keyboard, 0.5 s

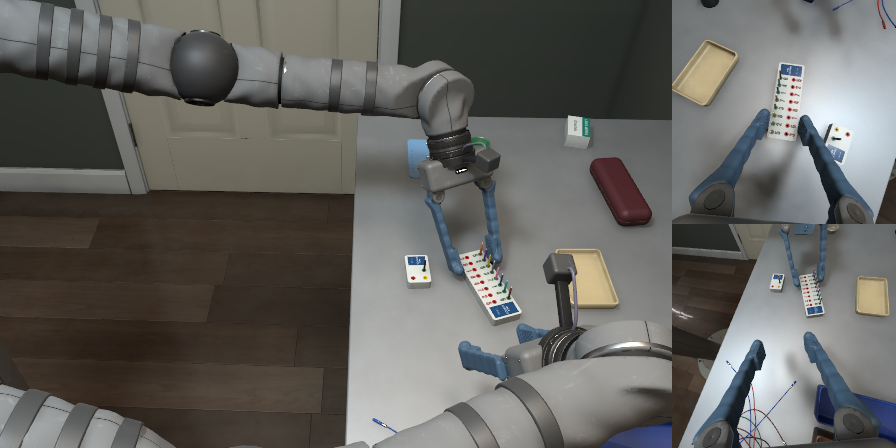R 188 674 471, -21 74 63, 95 0 32, 62. L 201 755 690, 24 82 -51, -95 8 -30, 46. Camera 779, -1 70 71, 100 1 0

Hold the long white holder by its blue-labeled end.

L> d2 r4 s20 x11
